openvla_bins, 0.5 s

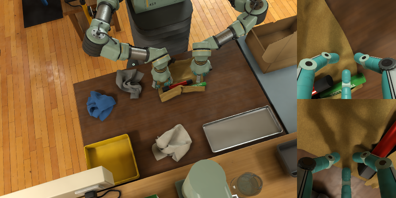R 68 -82 1287, 8 42 91, 27 87 -42, 27, tips 0 -22 146, 19 11 147, -19 10 146. L 266 -122 1287, 15 39 91, 95 -31 -2, 32, tips 0 24 146, 20 -12 147, -21 -13 147. Base. Camera 1953, -7 -41 -91

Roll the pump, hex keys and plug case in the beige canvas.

127 126 124 128 128 128 58 128 128 128 128 128 128 128 129 128 128 126 124 128 128 128 59 128 128 128 129 129 128 128 129 129 128 128 128
